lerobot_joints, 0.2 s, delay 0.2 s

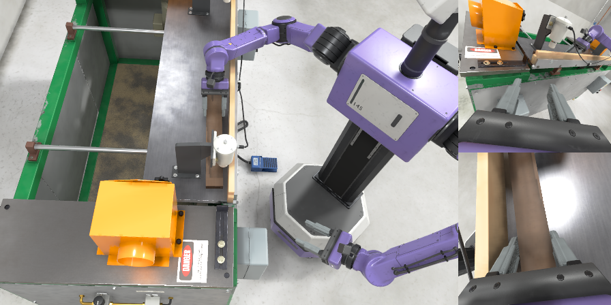R joints 142 128 43 116 60 95 -78, 396 -441 913, 38 41 -83, 73 -68 0, 57. L joints 126 31 18 101 72 -56 64, 537 88 993, 18 -93 -32, -96 -24 16, 50. Torso joints 760. Camera 991 142 2039, -39 -32 -86, -71 70 6
{"right_j1.pos": 142.5, "right_j2.pos": 128.2, "right_j3.pos": 43.3, "right_j4.pos": 116.0, "right_j5.pos": 59.6, "right_j6.pos": 94.7, "right_j7.pos": -77.6, "right_grip.pos": 61, "left_j1.pos": 126.0, "left_j2.pos": 31.0, "left_j3.pos": 18.1, "left_j4.pos": 100.5, "left_j5.pos": 72.5, "left_j6.pos": -55.8, "left_j7.pos": 63.7, "left_grip.pos": 53, "t1.pos": 760.1}

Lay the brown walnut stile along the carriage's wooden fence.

{"right_j1.pos": 148.9, "right_j2.pos": 124.3, "right_j3.pos": 35.2, "right_j4.pos": 116.1, "right_j5.pos": 59.3, "right_j6.pos": 91.2, "right_j7.pos": -70.9, "right_grip.pos": 47, "left_j1.pos": 113.3, "left_j2.pos": 31.6, "left_j3.pos": 21.5, "left_j4.pos": 103.1, "left_j5.pos": 84.5, "left_j6.pos": -38.9, "left_j7.pos": 38.3, "left_grip.pos": 43, "t1.pos": 759.7}
